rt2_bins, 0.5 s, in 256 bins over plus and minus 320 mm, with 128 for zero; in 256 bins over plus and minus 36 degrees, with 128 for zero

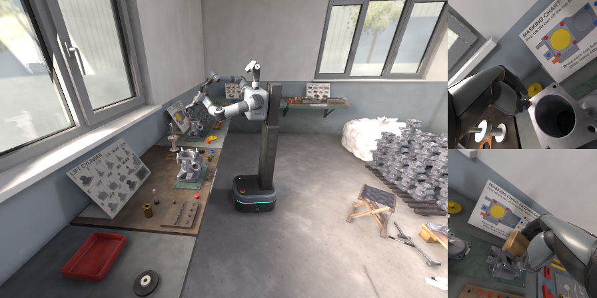R 519 -360 379, 0 -1 -100, 94 -34 0, 42, tips 16 14 123, 26 73 125, 6 73 124, -15 73 120. L 654 -66 231, 8 1 -100, -98 18 -7, 11, tips 16 -34 123, 25 -61 125, 6 -61 124, -14 -43 57. Base. Camera 398 1685 722, -3 -90 -44, -100 4 -1

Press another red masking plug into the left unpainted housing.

0 128 128 128 128 128 128 182 128 128 128 128 128 128 128 128 128 128 128 128 97 100 126 127 129 85 203 128 128 128 128 128 128 128 128 128 128 129 131 128 128 128
